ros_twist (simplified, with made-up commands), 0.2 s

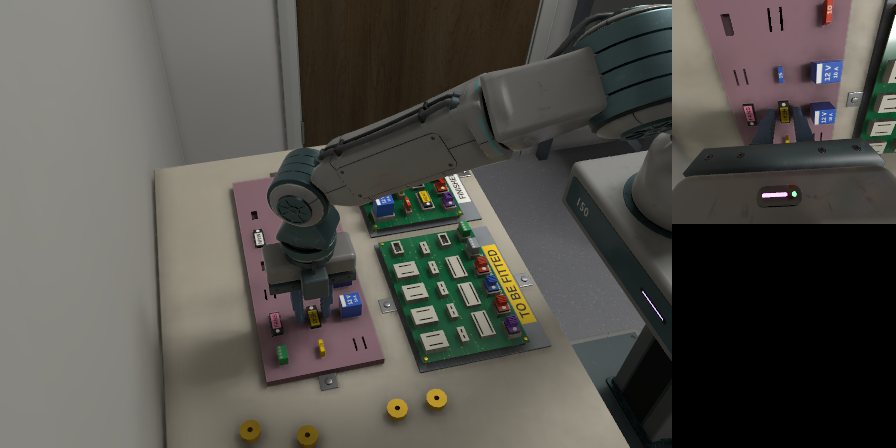R 626 33 19, -1 1 -100, -100 0 1, 25. Base. Camera 711 566 730, -15 -69 -71, -98 22 0

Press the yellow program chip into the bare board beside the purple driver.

twist: {linear: {x: 0.000, y: 0.001, z: -0.014}, angular: {x: 0.00, y: 0.00, z: 0.00}}
gripper: {position: 0.025}
cmd_vel: {linear: {x: 0.000, y: 0.000}, angular: {z: 0.00}}
